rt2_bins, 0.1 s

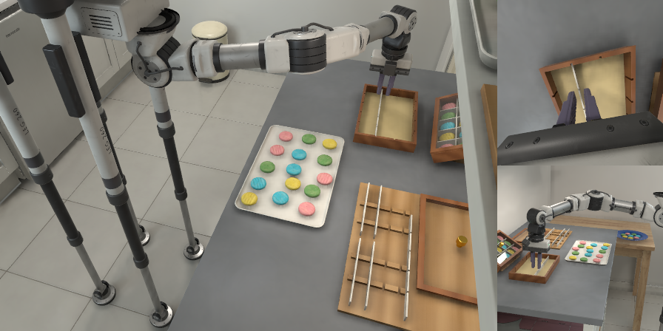R 794 347 56, 1 0 -100, 100 1 1, 16. Base. Camera 738 -783 758, -24 68 -69, 95 31 -2

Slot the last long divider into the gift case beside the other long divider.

0 131 110 131 128 128 128 227 128 128 128
